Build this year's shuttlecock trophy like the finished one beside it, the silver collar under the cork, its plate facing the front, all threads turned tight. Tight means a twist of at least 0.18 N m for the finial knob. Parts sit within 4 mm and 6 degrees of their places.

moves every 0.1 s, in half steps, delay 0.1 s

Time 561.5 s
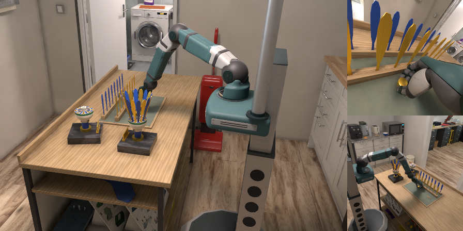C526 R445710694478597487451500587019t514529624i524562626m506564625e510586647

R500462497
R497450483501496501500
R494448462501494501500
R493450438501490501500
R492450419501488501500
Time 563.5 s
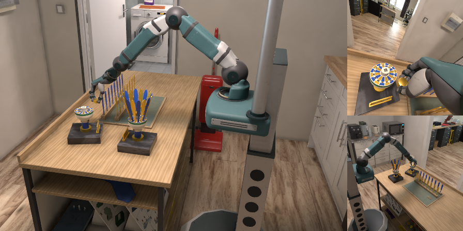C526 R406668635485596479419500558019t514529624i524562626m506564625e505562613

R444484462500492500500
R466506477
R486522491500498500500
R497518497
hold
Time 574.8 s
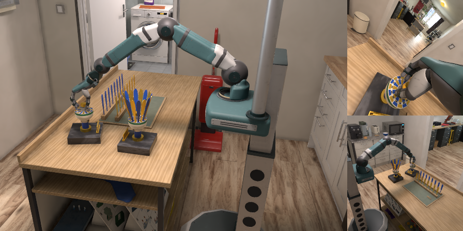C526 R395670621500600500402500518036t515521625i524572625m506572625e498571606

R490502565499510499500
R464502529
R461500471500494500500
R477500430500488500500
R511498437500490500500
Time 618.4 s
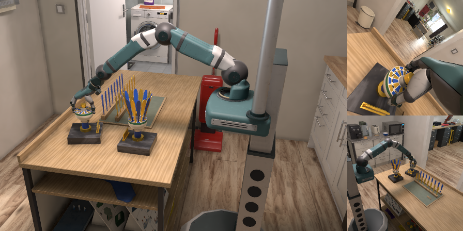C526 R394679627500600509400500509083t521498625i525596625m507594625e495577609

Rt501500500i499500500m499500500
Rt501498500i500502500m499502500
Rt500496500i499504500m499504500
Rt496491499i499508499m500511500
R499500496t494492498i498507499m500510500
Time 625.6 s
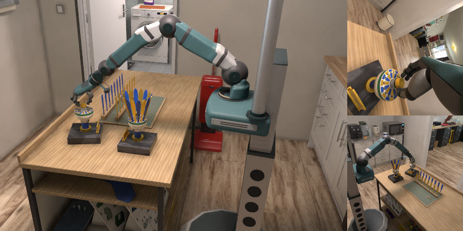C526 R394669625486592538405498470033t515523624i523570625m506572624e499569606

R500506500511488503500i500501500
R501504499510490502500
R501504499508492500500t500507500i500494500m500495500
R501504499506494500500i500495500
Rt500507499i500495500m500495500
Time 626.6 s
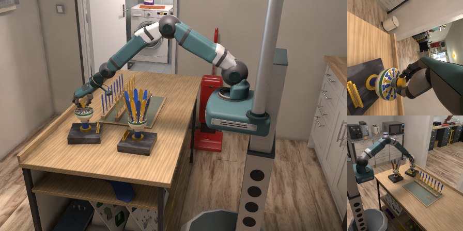C526 R394671625484590541407500464023t515527624i524565625m506564626e498569605

R497498506476526492500t502523493i498488497m500492496
R497498506477526494500
R497498506476528495500t503521493i498488496m499492496
R497498506477528497500t504520494i498489497m499493497
R497496506479528498500t505523492i498488496m499492497
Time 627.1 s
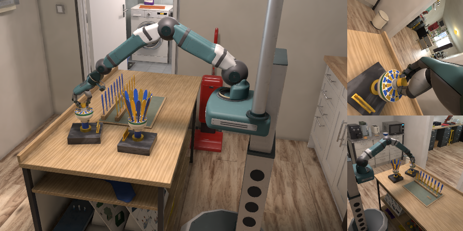C526 R394671626497597523401500489018t513530624i524564625m506562624e497571607

R499496504479528501500t506525491i498487496m500491497
R499498504479530501500t507528489i497486495m500490496
R499498504479530501500t509528489
R500498506480530502500
R500498506480530505500t511528489
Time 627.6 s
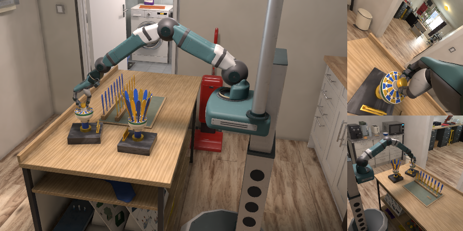C526 R394671626501600504401500515016t510531624i524562625m506562624e497572608

R501498507480530505500
R501498507480530505500t514528490
R501498507480530508500
R503500506480530508500t517528489
R503500506480530508500
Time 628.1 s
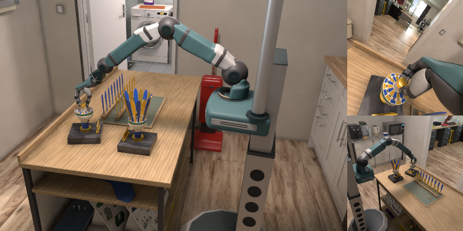C526 R394671626493599486409499541015t507532623i524562625m506562624e498571609

R503500506480528511500
R501500504480528514500t519526490i497485495
R503500506480528514500t521526489
R503502506480528517500
R499502499481526518500t520525489i497483493
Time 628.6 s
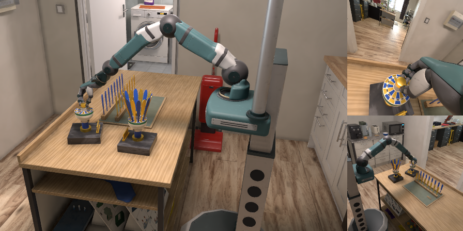C526 R395671627478593472422500562012t508535623i524563626m506558623e499569610

R499500496481524518500
R496500496488514511500
R493500496496506504500
Rt509521492i498485495
R492498494
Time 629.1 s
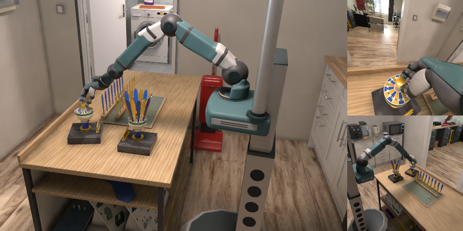C526 R396671627466588466431501572010t508537622i524564626m506558623e500568610

R499502499500500500500
hold
hold
hold
R499500499500500500500
hold
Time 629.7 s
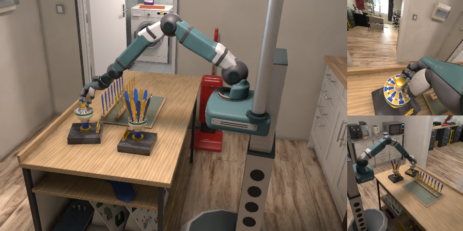C526 R396671627466588466431501573008t506538621i525564626m506558622e500568610

R499500499t511521492i496483494m500491497
hold
R500500500500500500500
hold
hold
hold
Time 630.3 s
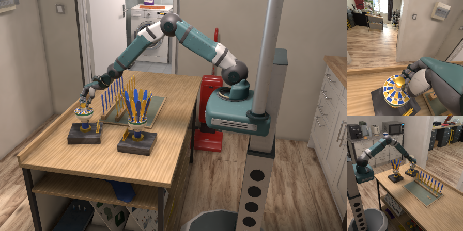C526 R396671628466588466432502573005t507540621i524563626m506555622e500568611

Rt510521492i497482494m499493497
Rt510518494i497484495m499495498
Rt509505499i498493498m500503501
Rt508488503i499504499m501514503
Rt507481503i500509499m501517503
Rt508480502i500509499m500517502
R499502496t508484501i499507500m500508501
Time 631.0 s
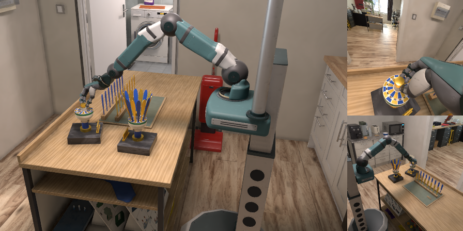C526 R396671628466588466432502573020t510532623i524567625m507565625e500568611

R500502497t503494500i499502500m500503500
R501500501t500501500
R500490500501500501500t498503500i500499500
R494472497501500504500
R492462494503496503500t499489500i500511500m500512500
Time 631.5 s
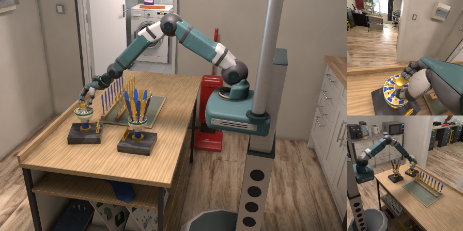C526 R396670627465588466431501573039t516520624i524573625m506573625e500568611

R496466496507492496500t500477500i500524500m500524500
R497478497513486493500t500472500i500529500m500531500
R496492499519480490500t500479499
R496500496521474488500t500488498
R496502496523472489500i500503499
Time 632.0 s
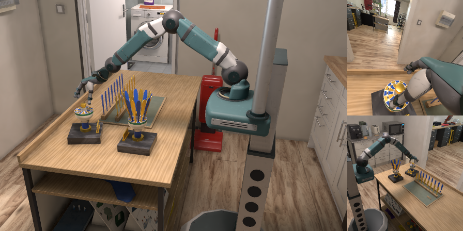C526 R394663627471591471424497565095t515493624i524603625m507603626e502565610

R497502497523472489500t500497499
R497502497521472488500
R497502497521472488500
R496502496520472489500
R497502494520472489500
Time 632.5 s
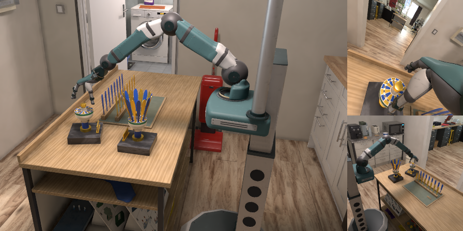C526 R394664626488598486410495543096t515488623i524605624m507606625e501567609

R499502496520470489500
R499506499520472489500
R499512499517476492500
R499520499511482495500
R499534499
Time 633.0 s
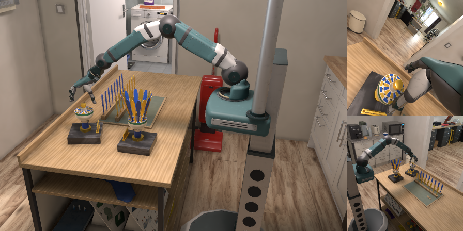C526 R394666626499600502402499518096t515488623i524605624m507606625e499570608

R500542500501498499500
R500542500
R500538500
R500534500
R500528500
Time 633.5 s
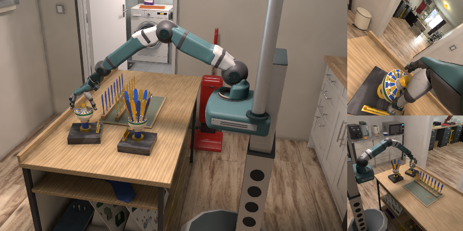C526 R394676626501600504401500514096t515488623i524605624m507606625e495576609

hold
hold
Rt500508502i500496501m500495500
Rt500510502i500488501m500488500
Rt500509501i500488500m500488500
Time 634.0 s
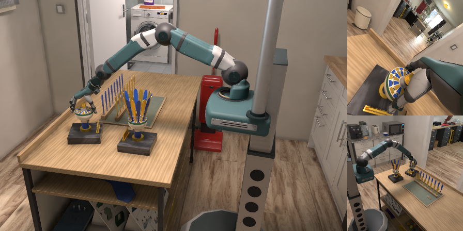C526 R394679626501600504401500514096t515489623i524604625m507605625e494578609

Rt500503500i500492499m500495500
Rt500501500i500506500
Rt500511502i499498501m500496500
Rt500522502i499491501m500491499
R500500500t501529501i499485501m500486499
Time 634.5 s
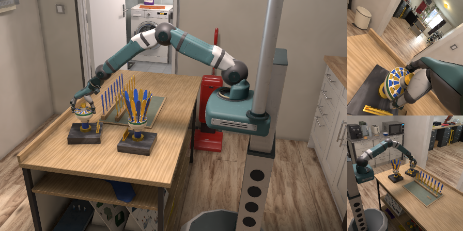C526 R394679626501600504401500514088t515495624i524599626m507596625e494578609

Rt501528501m500486499
R500500500499502501500t501529500i499487501m500485499
R500500500496506501500
R500500503493510501500
R500500503493512501500
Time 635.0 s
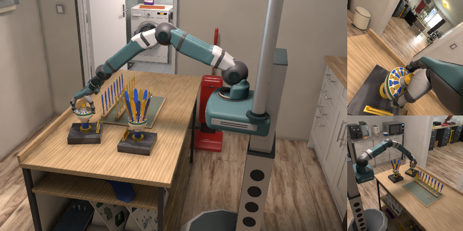C526 R394680626500600503401500516083t514498625i524595626m507595625e495578609

R500500503493512501500
R501500504493510501500t505528500
R501500504494508503500
R501500504496506501500t507528501m499485499
hold
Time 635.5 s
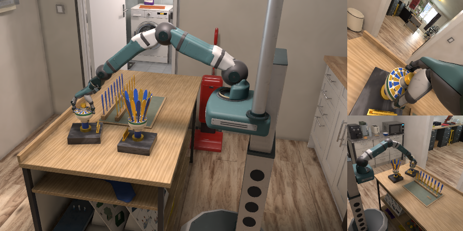C526 R394680626499600497403500524083t511497624i525595626m507595625e495577609

Rt509528501
hold
hold
R500498500504496499500
R500498500509488497500
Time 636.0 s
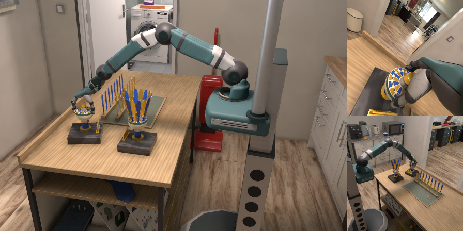C526 R394680626499600496403500525083t513497624i525595626m507595625e495577609

R500498500510488499500
R499498499507490499500t504521501i499491501m499489500
R500500497504494499500t499507501i500497500m500496500
Rt497499500i500501500m501501500
Rt497497500i501503500m501503500
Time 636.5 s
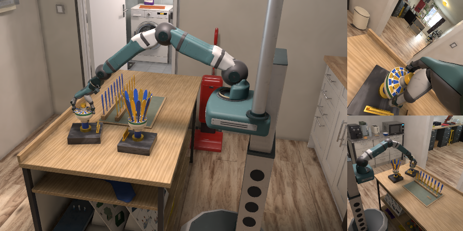C526 R394680626501600503401500516084t518497625i523596626m505595625e495578609

Rt497496500i500502501m501505500
R500500500t498497500i500503500
R500500503i500501500
Ri500501500m500503500
R500496500t500499500i500502500m500503500
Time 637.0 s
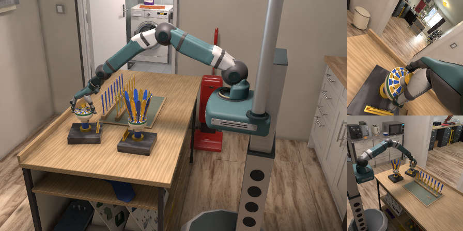C526 R394680626501600503401500516094t515492624i524600626m506600625e495578609

R500484500i500502500
R500470500t500498499i500503499m500503500
R500454500
R500442500t500497499i500503499m500503500
R500440500
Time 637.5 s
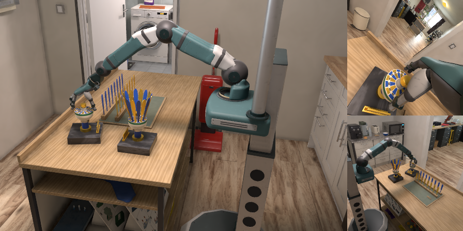C526 R394674626501600503401500516096t515490624i524603625m506604625e496574609

R500448500
R500468500i500501500
hold
hold
R500500500
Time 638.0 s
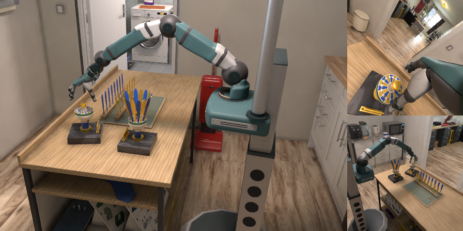C526 R394663626501600503401500516096t515488623i524605625m506606625e499569608

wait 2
Ri498501499m499488501
Ri495501499m498457488
Ri493501499m499442464
Ri494503498m501456455
Rm501480465
hold
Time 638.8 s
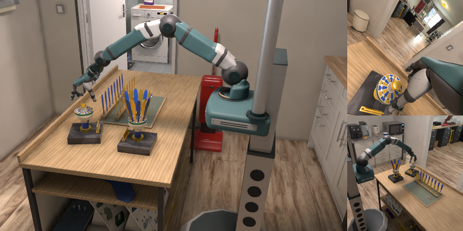C526 R394663626501600503401500516073t515488623i517602625m505549594e499569608

Rm500498493
Rm500499495
hold
hold
hold
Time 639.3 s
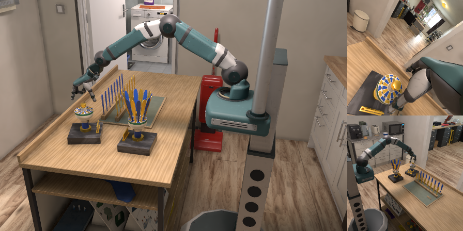C526 R394663626501600503401500516070t515488623i516601625m506543574e499569608

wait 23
Ri501504499m500500505
Ri504504499m499503523
Ri507504499m499532545
Ri507502500m501558544
Ri504502499m501558526
Rm501533505
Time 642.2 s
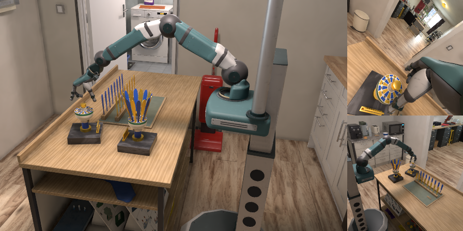C526 R394663626501600503401500516084t515488623i522603625m505570619e499569608

Rm501514499
hold
hold
R500514500499502501500
R500530500496504501500
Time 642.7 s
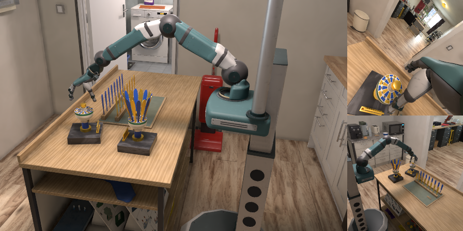C526 R394663626501600503401500516096t515488623i523605624m507606625e499569608

R500540500496506501500
R500544503496506501500
R501542501
R500540500
R500536500
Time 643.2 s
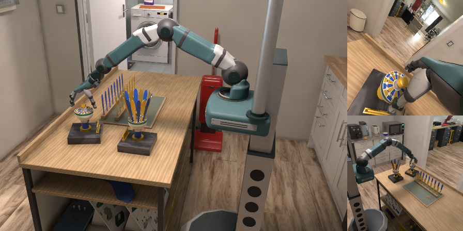C526 R394673626500600500402500520096t515488623i523605624m507606625e496574609

R500532500
R500518500
hold
hold
Rt500510501i500492501m500493500
Ri500490501m500487500
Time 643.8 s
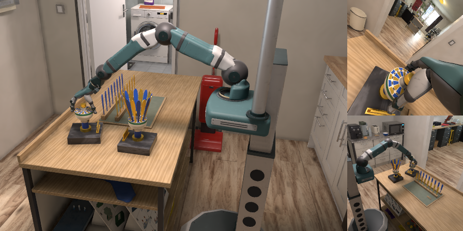C526 R394679626500600500402500520096t515488623i523605624m507606625e495577609

Ri500491501m500487500
Rt500501500i500493500m500494500
Rt500507501i500496501
Rt500518501i500492501m500494500
Rt501530501i499487502m500489500
Rt501531500i499485501m499487500
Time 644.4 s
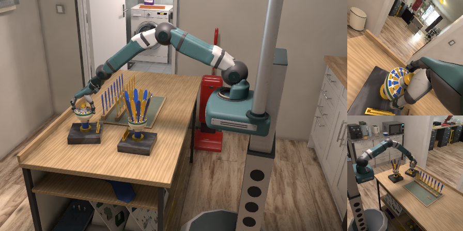C526 R394679626500600500402500520085t515496624i524596625m507595625e495577609

Ri499484501m499486500
R499500501501498499500t501530500
R500500500501496499500t501531499i499484501m500486499
R500500500504494499500
R500500500504494499500
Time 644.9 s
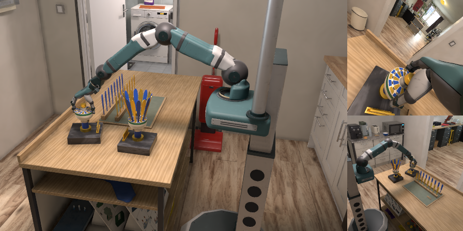C526 R394679626500600501402500519083t516498624i524595625m506595625e495577609

R500500500504494499500
R499500499504494499500
R499500499504494499500t498529500m500487499
hold
Rt496528500i499485501m501488499
